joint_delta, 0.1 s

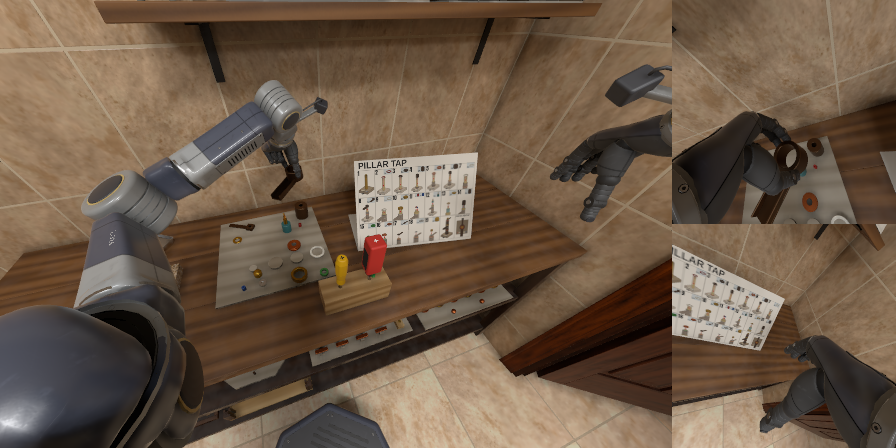R joints 47 96 -45 87 69 -105 31, 532 -260 388, 0 0 -100, 100 0 0, 96, tips 15 -12 123, 21 106 124, 4 106 125, -13 107 122, -28 104 102. L joints 45 93 -70 77 52 -94 78, 623 324 276, 13 -11 -98, -64 -77 0, 40, tips 16 -18 124, 24 -73 126, 6 -73 125, -10 -43 56, -22 -42 51. Torso joints 548. Base. Head 18 44. Camera 113 26 614, 68 22 -70, 31 -95 0

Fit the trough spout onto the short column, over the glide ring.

R500500500501500500501500 L501501501499501499498485t504464489i498518496m500517494r500501500l500500500 B500500508
